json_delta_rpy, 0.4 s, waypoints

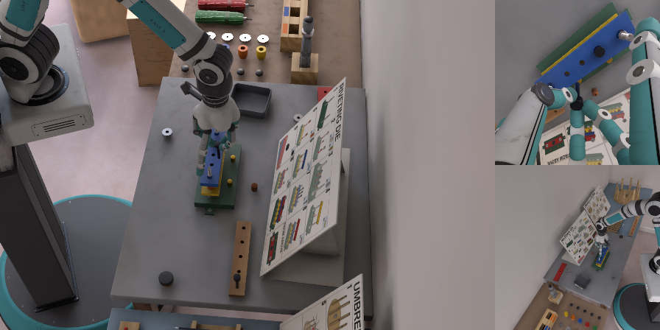R 435 -246 166, 0 -1 -100, 90 -43 0, 10, tips 0 -15 146, 95 -31 143, 7 10 146, -8 10 147, -91 -29 145. Base. Camera 191 -1216 1346, 19 59 -79, 95 -31 0

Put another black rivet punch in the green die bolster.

{"arm": {"position": {"x": -6.7, "y": 29.7, "z": -7.3}, "rotation": {"roll": 0.1, "pitch": 0.0, "yaw": 2.0}, "grip": 0.00, "thumb": {"thumb_x": 0.0, "thumb_y": 12.2, "thumb_z": -7.0}, "index": {"index_x": 4.5, "index_y": -1.4, "index_z": -3.9}, "middle": {"middle_x": -6.4, "middle_y": -8.1, "middle_z": -5.9}, "ring": {"ring_x": 6.0, "ring_y": -8.0, "ring_z": -6.0}, "little": {"little_x": 0.3, "little_y": 0.2, "little_z": 0.2}}}
